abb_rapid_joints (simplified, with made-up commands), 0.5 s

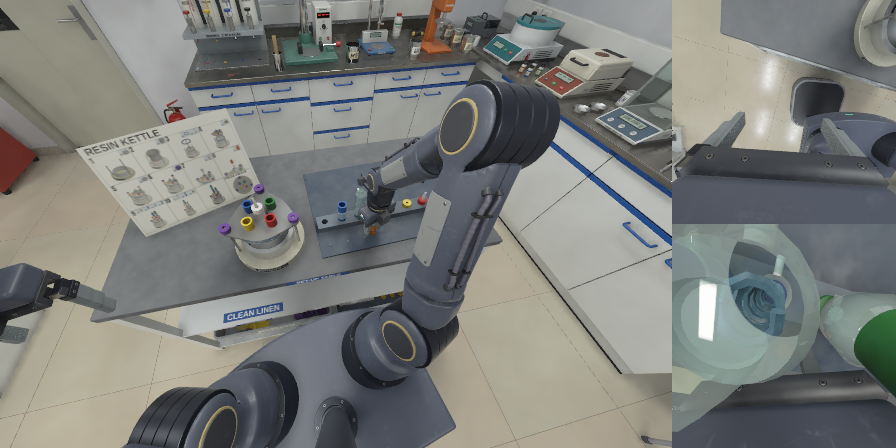R joints -10 23 -28 117 -14 37 -17, 381 -297 34, 0 0 -100, 22 -98 0, 36. L joints -22 -19 -20 106 -26 93 2, 271 340 286, 0 0 -100, 0 -100 0, 110. Torso joints 485. Base. Head -22 55. Camera 38 -27 658, 53 -22 -82, -37 -93 0
T_ROB_R: MoveAbsJ [-10.1,23.4,-27.6,117.4,-14.3,37.3,-16.6], v10, fine, tool0;
T_ROB_R: g_MoveTo 35.9;
T_ROB_L: MoveAbsJ [-21.9,-18.8,-19.9,105.5,-26.4,93.1,1.8], v10, fine, tool0;
T_ROB_L: g_MoveTo 110.0;
Set_torso [485.5];
Set_base [0.0,0.0,0.0];
Set_head [-22.0,55.0];

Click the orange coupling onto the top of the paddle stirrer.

T_ROB_R: g_MoveTo 0.0;
Set_base [0.1,0.2,0.0];
